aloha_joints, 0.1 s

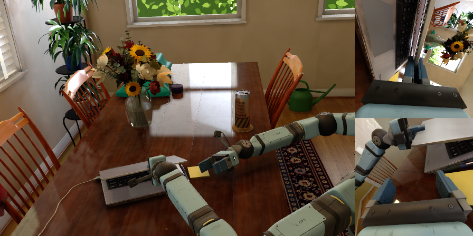R joints 78 -16 -88 62 -38 8 -40, 554 413 826, 8 99 -7, 90 -10 -43, 94. L joints 39 84 -34 98 96 -31 78, 644 600 865, 87 -26 -41, 39 -15 91, 6. Torso joints 17. Camera -342 1194 1606, 73 -53 -43, -61 -79 -6
[0.678, 1.461, -0.591, 1.703, 1.670, -0.536, 1.353, 0.06, 1.354, -0.287, -1.534, 1.076, -0.661, 0.147, -0.696, 1.00, 0.017]

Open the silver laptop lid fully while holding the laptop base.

[0.697, 1.457, -0.609, 1.752, 1.475, -0.540, 1.598, 0.00, 1.355, -0.286, -1.534, 1.079, -0.661, 0.145, -0.695, 1.00, 0.017]
